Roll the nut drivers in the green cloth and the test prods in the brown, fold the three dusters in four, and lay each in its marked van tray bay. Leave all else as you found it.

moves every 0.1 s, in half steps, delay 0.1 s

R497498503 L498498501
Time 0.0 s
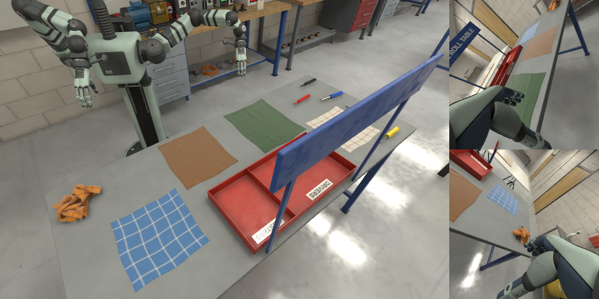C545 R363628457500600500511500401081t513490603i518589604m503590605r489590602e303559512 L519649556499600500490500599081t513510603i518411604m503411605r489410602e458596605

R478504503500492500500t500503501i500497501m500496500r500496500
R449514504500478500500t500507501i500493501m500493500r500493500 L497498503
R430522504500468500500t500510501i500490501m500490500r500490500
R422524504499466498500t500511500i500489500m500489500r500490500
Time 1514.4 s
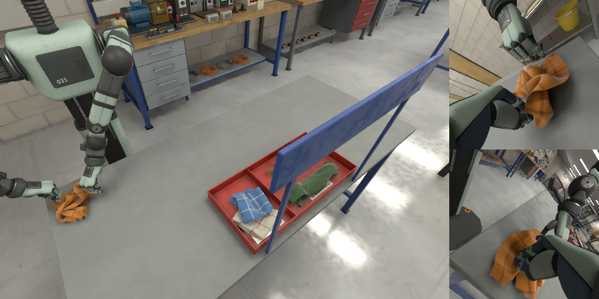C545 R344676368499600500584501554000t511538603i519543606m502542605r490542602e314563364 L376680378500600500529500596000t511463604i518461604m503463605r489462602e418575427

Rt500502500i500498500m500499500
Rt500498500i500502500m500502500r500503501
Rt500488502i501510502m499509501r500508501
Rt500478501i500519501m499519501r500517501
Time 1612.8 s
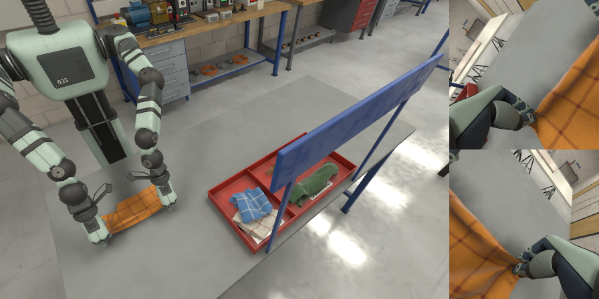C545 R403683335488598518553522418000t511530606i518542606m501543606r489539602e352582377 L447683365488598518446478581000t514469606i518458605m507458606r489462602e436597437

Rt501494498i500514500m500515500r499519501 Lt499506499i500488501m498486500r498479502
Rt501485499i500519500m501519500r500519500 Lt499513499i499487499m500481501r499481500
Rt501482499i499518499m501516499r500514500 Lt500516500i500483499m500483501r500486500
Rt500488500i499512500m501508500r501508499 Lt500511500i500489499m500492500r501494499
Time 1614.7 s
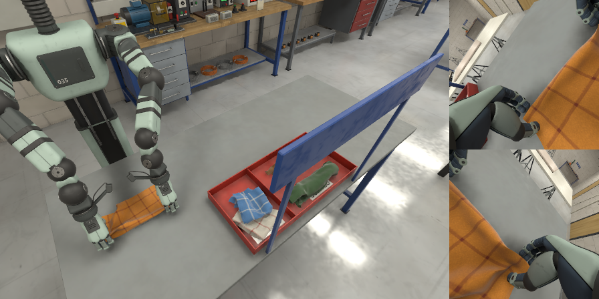C545 R403682335488598519553522418034t513516605i518563605m503563605r489563602e352581377 L447682364488598518446478581029t513481604i518441606m504440605r489440602e436597437

R499470498495500497500 L499472503495500497500e510492505
R493466504494500496500 L495468504494502496500e518492515
R487464511492498494500 L490464509492504494500e525484519
R483462514489496493500 L487458511489506493500
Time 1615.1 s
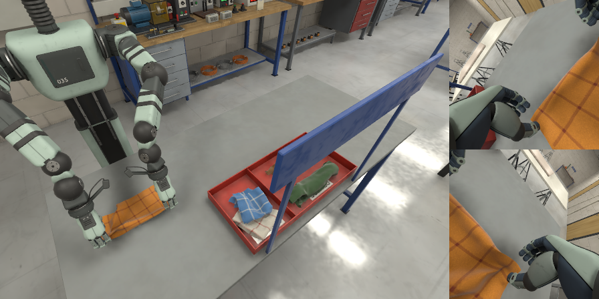C545 R403675334490598515554518418034t513516605i518563605m503563605r489563602e350574377 L447676364490598515446482582029t513481604i518441606m504440605r489440602e440594439

R483460514489496493500 L487458511489506493500
R482462514491498492500 L487462511490506495500
R485464511492498494500 L489462510490506495500
R490478508495498497500 L492476507
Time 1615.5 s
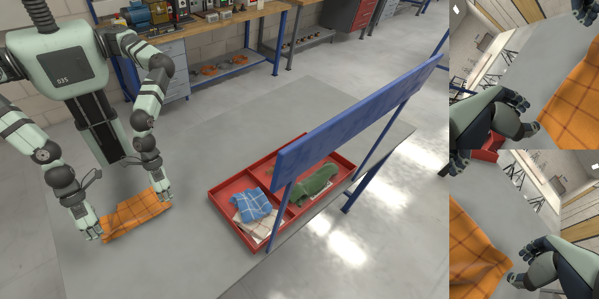C545 R400667337495600507556508418034t513516605i518563605m503563605r489563602e346564377 L445667366496600508449491585029t513481604i518441606m504440605r489440602e446588445

hold
R498500501500500500500 L498500501500500500500
R498500501
R492498502 L495498504500502500500t500502500i500498500m500498500r500498500
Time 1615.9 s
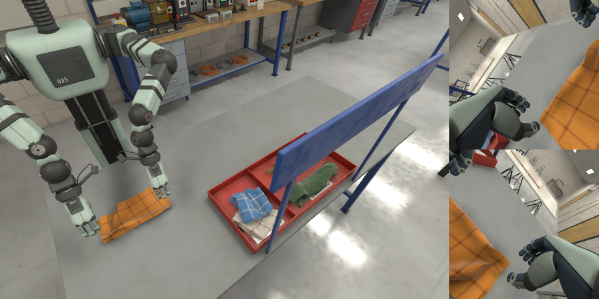C545 R399665337497600504557506418034t513516605i518563605m503563605r489563602e345561377 L444664366497600505450494586029t513481604i518441606m504440605r489440602e447586446

R470490505 L482494508500508500500t500505500i500494500m500495500r500494500
R446484507497498499500 L468492510497516499500t500508500i500491500m500492500r500491500
R434482509 L460490513497520499500t500511500i500489500m500490500r500489500
R431482508499498498500 L459490511497522499500t500509500m500491500
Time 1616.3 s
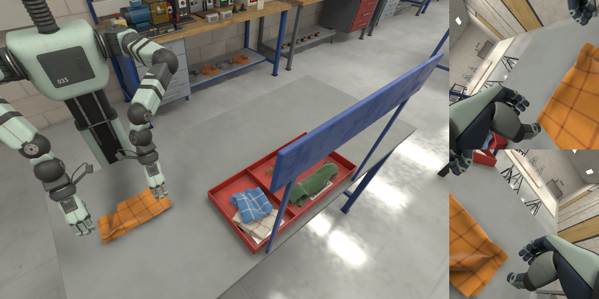C545 R393663338497600504558505418034t513516605i518563605m503563605r489563602e342557376 L441664367498600505456495589037t513485604i518435606m504435605r489435602e448585447

R435482506499498498500 L461490510498520501500
R435482506 L461492510498520501500
R435482508 L462492512498520501500e506504506
R434484509500498500500 L462492512498520501500i500499500
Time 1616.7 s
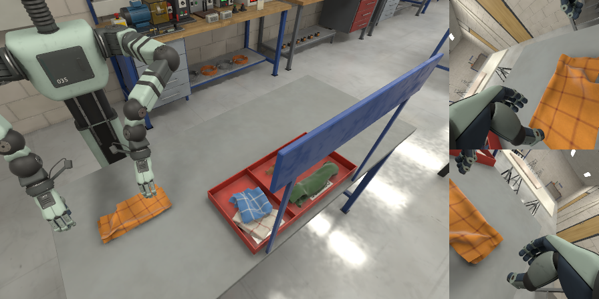C545 R379659339498600503559503419034t513516605i518563605m503563605r489563602e331550374 L432662369499600503470496595054t512494604i518428606m504427605r489427602e450584449

R434484509497498499500 L462492512497520499500
R435482506 L461490510497522499500
R435482508500498500500 L462492512500520500500
R435484508500498500500 L459492511500520500500
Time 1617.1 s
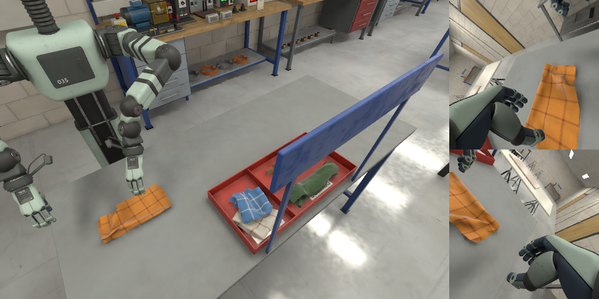C545 R363655340499600501559502420034t513516605i518563605m503563605r489563602e317544374 L423660372500600502488498599055t512494604i518427606m504427605r489427602e451583451

R437486512 L444496510498526501500
R439488518 L432500510498532501500
R442488521500498500500e440492503 L427504509498534501500
R442488521e439494505 L425504510500534500500e486510482
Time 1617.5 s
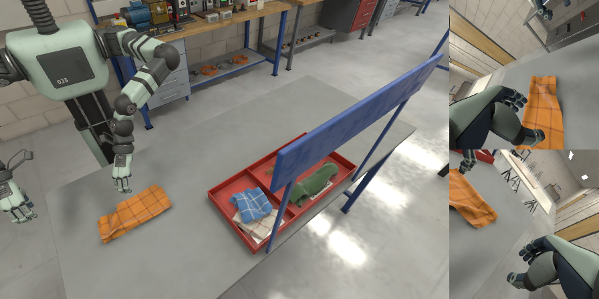C545 R349653343499600501560501420034t513516605i518563605m503563605r489563602e303540375 L410660373500600501508499600055t512494604i518427606m504427605r489427602e449583448

R441490519 L427504509500534500500
R443490519 L427504507498534501500
R444490520498500501500 L427504509498534501500
R442488521 L426504511500534500500
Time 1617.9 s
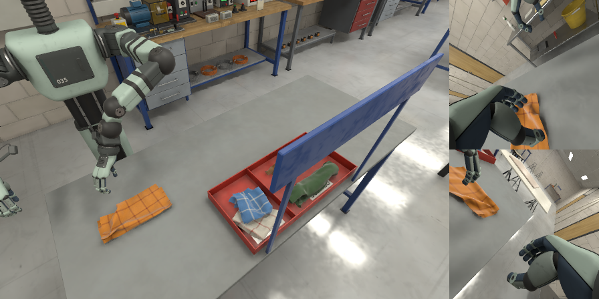C545 R338651346499600501561501421034t513516605i518563605m503563605r489563602e293539377 L396661374501600501531499595055t512494604i518427606m504427605r489427602e446584445

R442488521 L425502510500534500500
R442490521 L427502509499534503500e471512476
R442490521499498498500e452494528 L427502509499534503500e469514474
R442490521e475486527 L427504509498534501500e464510472
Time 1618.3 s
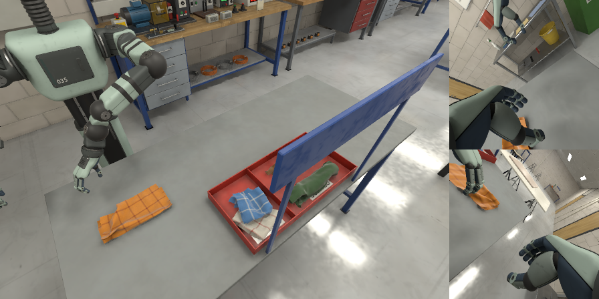C545 R325649350500600500561500421034t513516605i518563605m503563605r489563602e281537382 L380662375500600501554499584055t512494604i518427606m504427605r489427602e440585439

R442490523e501478523 L427504509498534501500
R447488519e511478515 L434504509500532500500
R468492512e509488508 L458502507500520500500
R489496506
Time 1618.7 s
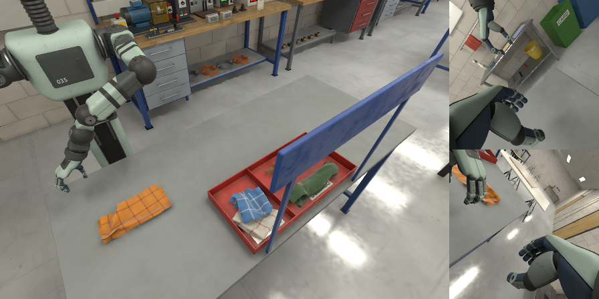C545 R312646354500600500561500421034t513516605i518563605m503563605r489563602e278533388 L363664377500600500575500566055t512494604i518427606m504427605r489427602e431586432

hold
hold
hold
hold
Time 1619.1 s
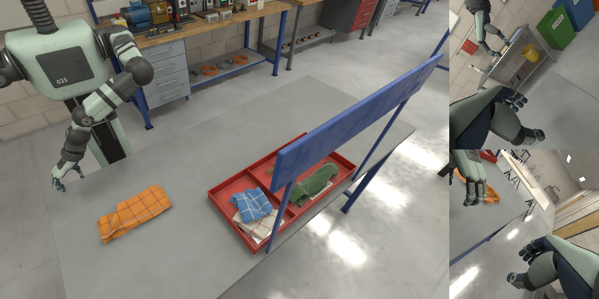C545 R312646354500600500561500421034t513516605i518563605m503563605r489563602e278533388 L363664377500600500576500566055t512494604i518427606m504427605r489427602e431586432

L501498502
R501498504
hold
hold
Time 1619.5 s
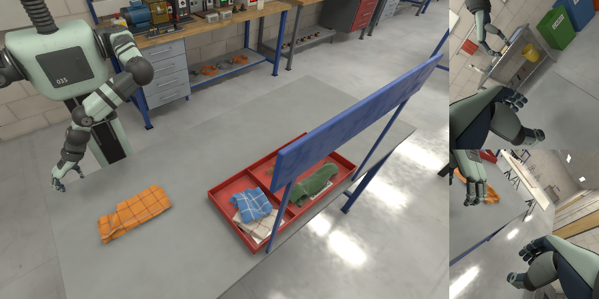C545 R312646354500600500561500421034t513516605i518563605m503563605r489563602e278533388 L363664377500600500575500566055t512494604i518427606m504427605r489427602e431586432

hold
B502502500
B510507500
B520515500
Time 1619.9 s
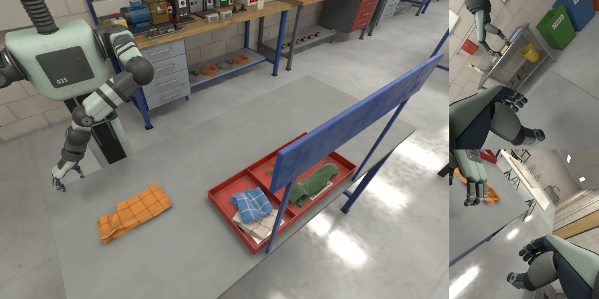C545 R312646354501600500561499421034t513516605i518563605m503563605r489563602e279533388 L363663377500600500575500566055t512494604i518427606m504427605r489427602e431586432

B531523500
B539530501
B545535501
B548537501
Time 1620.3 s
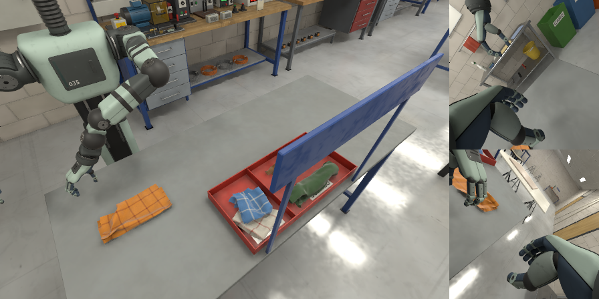C545 R333646347500600500562500421034t513516605i518563605m503563605r489563602e300533381 L384664370500600500575500566055t512494604i518427606m504427605r489427602e452586426

B549537501
B548536501
B543533501
B537529501
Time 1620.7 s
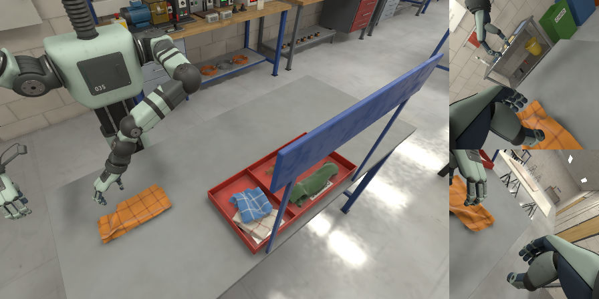C545 R358646339500600500562500421034t513516605i518563605m503563605r489563602e324533374 L409664362500600500575500566055t512494604i518427606m504427605r489427602e476586418

B529522501
B519514500
B508506500
hold
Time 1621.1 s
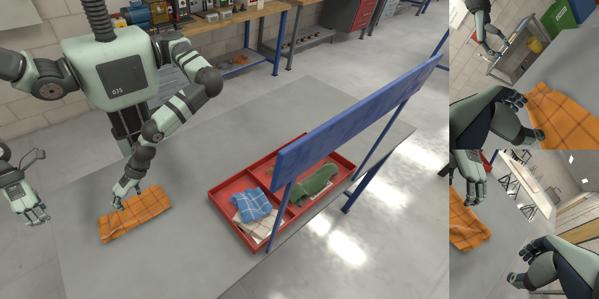C545 R370646336500600500562500421034t513516605i518563605m503563605r489563602e334533371 L421664359500600500575500566055t512494604i518427606m504427605r489427602e487586415

hold
R497500503
hold
hold
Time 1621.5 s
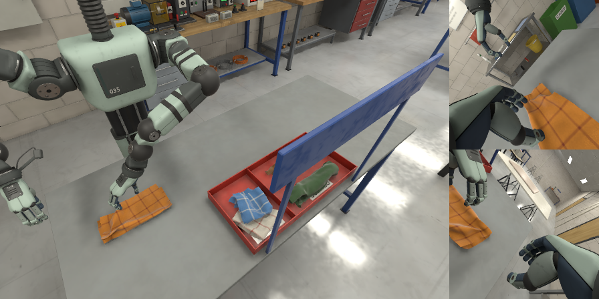C545 R368646336501600500562500421034t513516605i518563605m503563605r489563602e335533370 L419663359500600500575500566055t512494604i518427606m504427605r489427602e487586415

hold
hold
hold
hold
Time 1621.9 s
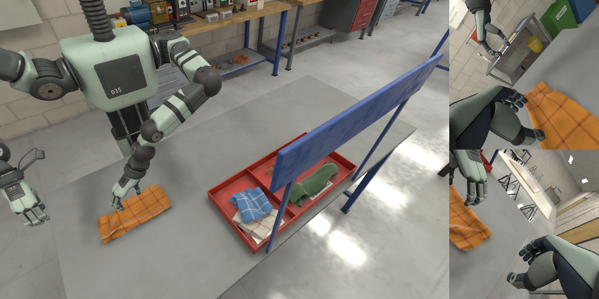C545 R369646336500600500562500421034t513516605i518563605m503563605r489563602e335533370 L420664359500600500575500566055t512494604i518427606m504427605r489427602e487586415

L499518503500502500500
L498536501500504500500
L496544501500506500500
L496544499498506501500
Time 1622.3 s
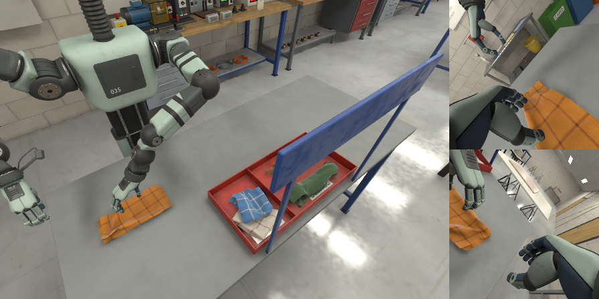C545 R369646336500600500562500421034t513516605i518563605m503563605r489563602e335533370 L419670359500600500577500564055t512494604i518427606m504427605r489427602e485590414

L494542500498504501500
L494540502500504500500
L496536501
L499530503
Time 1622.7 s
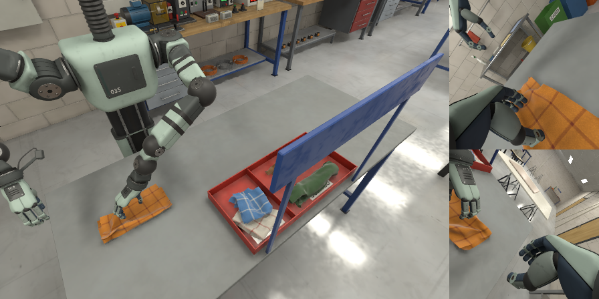C545 R369646336500600500562500421034t513516605i518563605m503563605r489563602e335533370 L418678358500600500579500562055t512494604i518427606m504427605r489427602e483595413

L501526502
L501524502e495528504
L501516502e497520503
hold
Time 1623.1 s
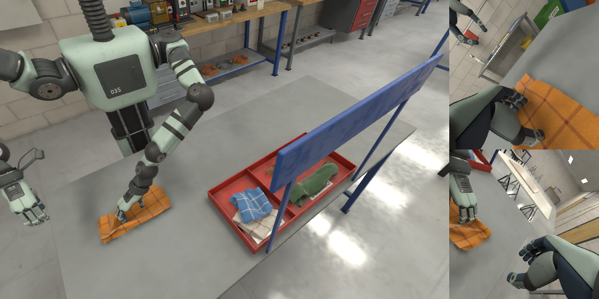C545 R369646336500600500562500421034t513516605i518563605m503563605r489563602e335533370 L418685358500600500579500562055t512494604i518427606m504427605r489427602e481600413

hold
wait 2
L501502504
L501506504
L501506502
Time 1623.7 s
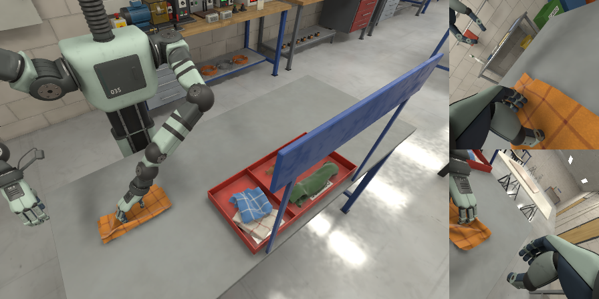C545 R369646336500600500562500421034t513516605i518563605m503563605r489563602e335533370 L418685358500600500579500562055t512494604i518427606m504427605r489427602e481600413

L499506503
L499508504
L501510504
hold
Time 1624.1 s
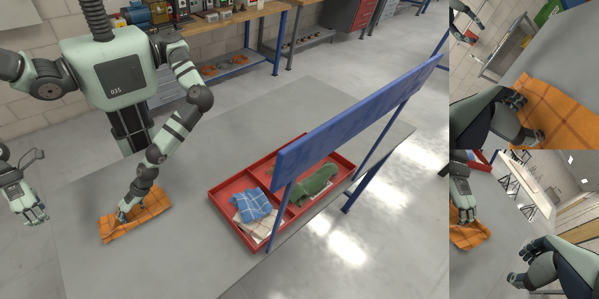C545 R369646336500600500562500421034t513516605i518563605m503563605r489563602e335533370 L417686358500600500579500562055t512495604i518427606m504427605r489427602e481601413

hold
L501508504
Lm499499501
hold
Lt501498501i500499500
Li500499499
hold
Li500500499m500501500r500501500
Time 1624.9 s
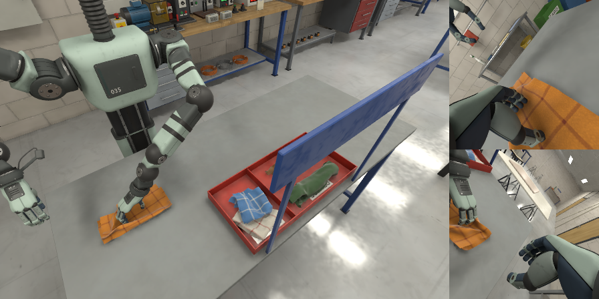C545 R369646336500600500562500421034t513516605i518563605m503563605r489563602e335533370 L417686358500600500579500562055t512495605i517427605m503428605r489427602e480601413

L502508506t500496500i500504500m500505500r500505500
L502506506500500500500t500497500i500506501
Li500506501m500505500r500505500
L504508505t501496500i500505500m500505500r500505500
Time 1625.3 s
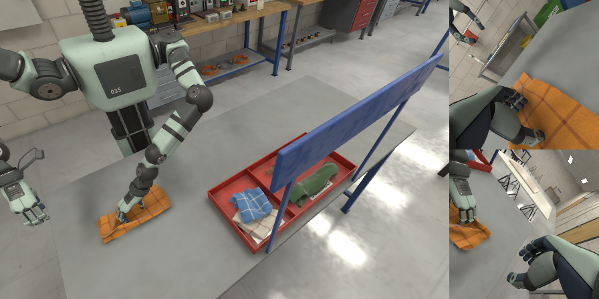C545 R369646336500600500562500421034t513516605i518563605m503563605r489563602e335533370 L417686358500600500579500562052t512495605i517430605m503431605r489431602e480601413

Li500505500m500505500r500505500
Li500505500m500505500r500505500
L501508504t500495500i500505500m500505500r500505500
Li500505500m500505500r500506500
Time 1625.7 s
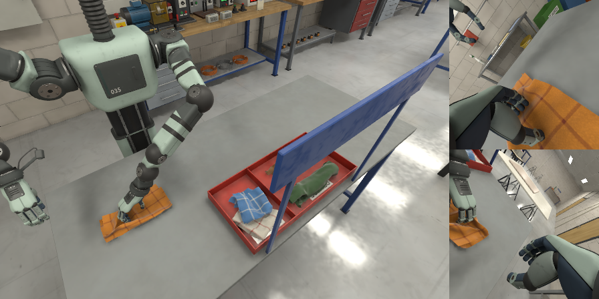C545 R369646336500600500562500421034t513516605i518563605m503563605r489563602e335533370 L418686358500600500579500562046t512494605i517435605m503436605r489436602e481601413

Lt500495500i500505500m500505500r500506500
Lt501495500i500505500m500505500r500506500
Lt501494500i500505500m500505500r500506500
Li500505500m500505500r500506500
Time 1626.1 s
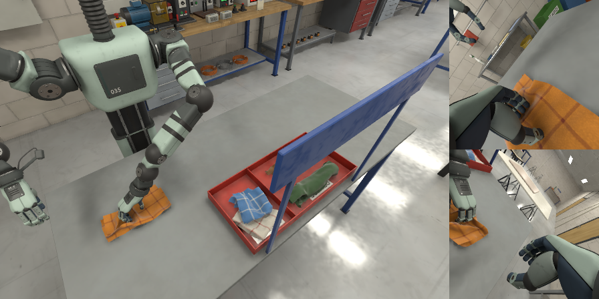C545 R369646336500600500562500421034t513516605i518563605m503563605r489563602e335533370 L417686358500600500579500562038t512492604i517441605m503442605r489444602e480601413

Lt500493500i500505500m500505500r500506500
Lt500493500i500505500m500505500r500506500
Lt500493500i500505500m500505500r500506500
L504506505t500493500i500505500m500505500r500506500
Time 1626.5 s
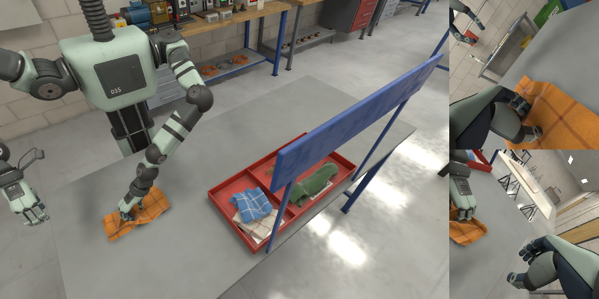C545 R369646336500600500562500421034t513516605i518563605m503563605r489563602e335533370 L417686358500600500579500562029t512488605i517446605m503447605r489450603e480601413

Lt501493500i500506500m500505500r500506499
L501508504t501493500i500506500m500505500r500506499
Lt500492500i500506500m500505500r500506500
Lt500492500i500506500m500505500
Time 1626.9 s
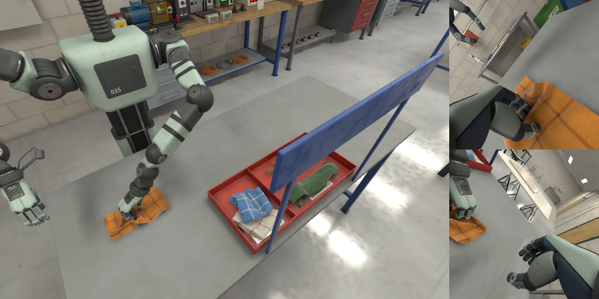C545 R369646336500600500562500421034t513516605i518563605m503563605r489563602e335533370 L417686358500600500579500562016t512482605i517452606m503454605r489459602e480601413

Lt500492500i500506499m500505500
Lt500492500i500507498m500505500
Lt501492499m500505500
Lt501491498m500502499
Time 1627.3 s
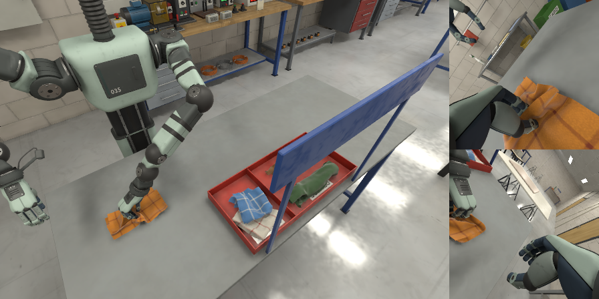C545 R369646336500600500562500421034t513516605i518563605m503563605r489563602e335533370 L417686358500600500579500562005t512477605i517458605m503459605r489462603e480601413

L501508504t502480493i499509496m501505497
L501506504t503471488i498514493m501507496
Lt504469486i498516492m501508495
L501506504t504470487
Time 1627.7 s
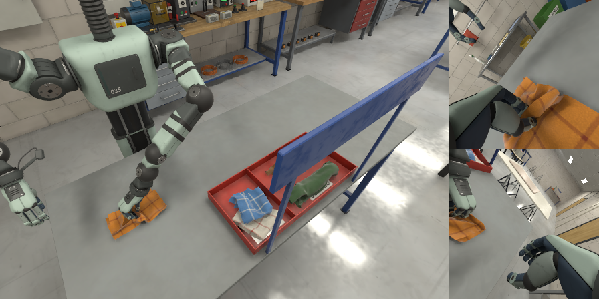C545 R369646336500600500562500421034t513516605i518563605m503563605r489563602e335533370 L417686358500600500579500562001t512474605i517460605m503461605r489462603e480601413

hold
L502508506
Lt504469486i497516491m499509495
hold
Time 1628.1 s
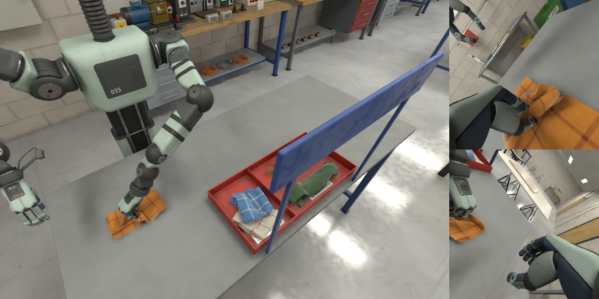C545 R369646336500600500562500421034t513516605i518563605m503563605r489563602e335533370 L418686358500600500579500562000t513473605i518460605m505461605r489462603e481601413

hold
hold
hold
L499506504
hold
hold
L502508506
hold
hold
Lm499509495
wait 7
L499500504
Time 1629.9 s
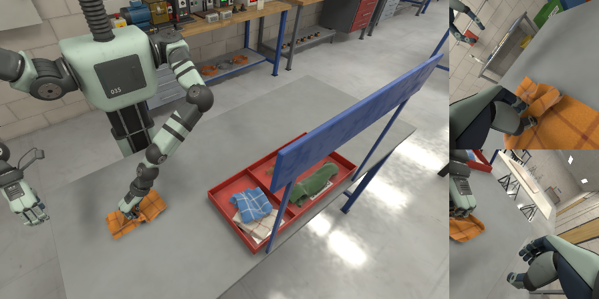C545 R369646336500600500562500421034t513516605i518563605m503563605r489563602e335533370 L418686358500600500579500562000t513473605i518460605m504461605r489462603e481601413

L499492504
L499488504
L501482504
L501480504
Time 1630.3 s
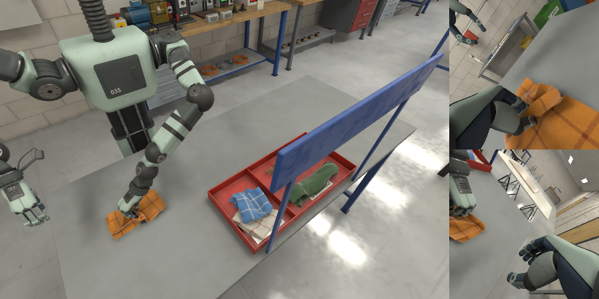C545 R369646336500600500562500421034t513516605i518563605m503563605r489563602e335533370 L417684358500600500579500562000t513473605i518460605m504461605r489462603e481599413

L501480504
L501480502
L500478500
L501478502
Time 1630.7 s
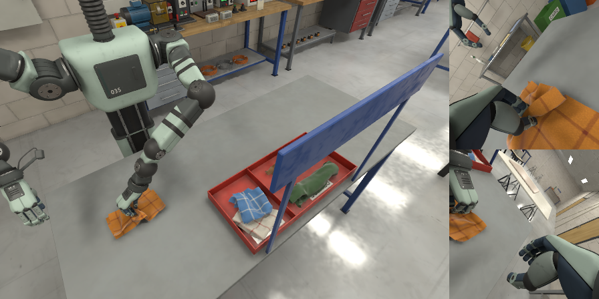C545 R369646336500600500562500421034t513516605i518563605m503563605r489563602e335533370 L418680358500600500579500562000t513473605i518460605m504461605r489462603e482597413

L501482504
L501488504
hold
hold
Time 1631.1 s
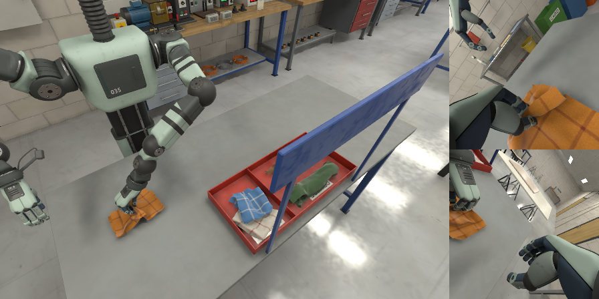C545 R369646336500600500562500421034t513516605i518563605m503563605r489563602e335533370 L418677358500600500579500562000t513473605i518460605m504461605r489462603e483595413

hold
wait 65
L501482502
L501464502
L501456502
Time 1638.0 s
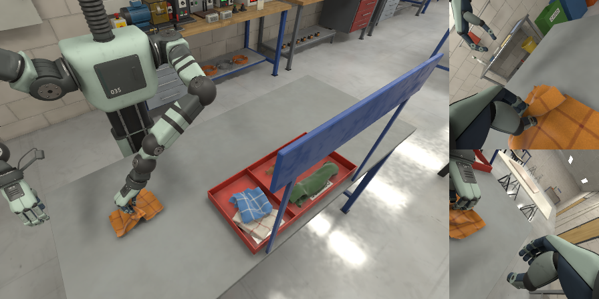C545 R369646336500600500562500421034t513516605i518563605m503563605r489563602e335533370 L418675358500600500579500562000t513473605i518460605m504460605r489462603e483594413

L501456502
L501458504e504482499
L501458502
L503460501
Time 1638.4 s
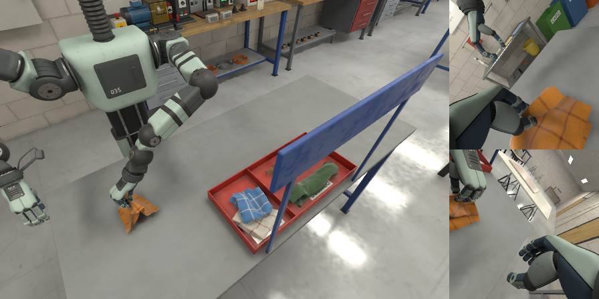C545 R369646336500600500562500421034t513516605i518563605m503563605r489563602e335533370 L418664358500600500579500562000t513473605i518460605m504460605r489462603e485587414

L501462504
L502464506
L501464504
L501464504
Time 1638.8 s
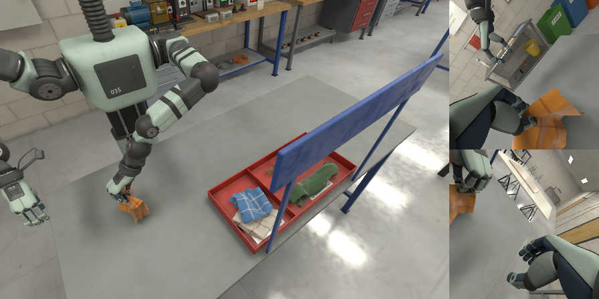C545 R369646336500600500562500421034t513516605i518563605m503563605r489563602e335533370 L418658358500600500579500562000t513473605i518459605m504460605r489462603e486583414

L503466503502498499500
L503464503
L501466504
L501480504
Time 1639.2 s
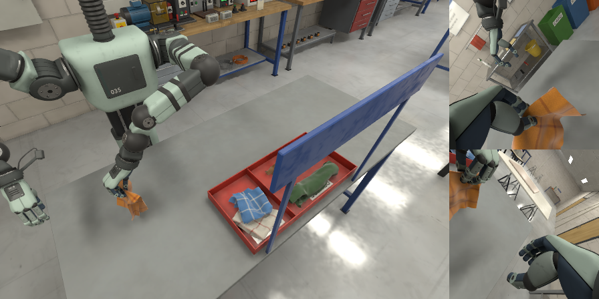C545 R369646336500600500562500421034t513516605i518563605m503563605r489563602e335533370 L418649358500600501578499562000t513473605i518459605m504460605r489462603e487576415

hold
hold
hold
hold
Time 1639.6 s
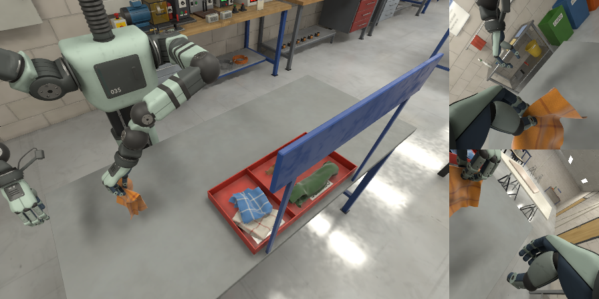C545 R369646336500600500562500421034t513516605i518563605m503563605r489563602e335533370 L418649358500600501578499562000t513473605i518459605m504460605r489462603e487576415

hold
hold
hold
hold
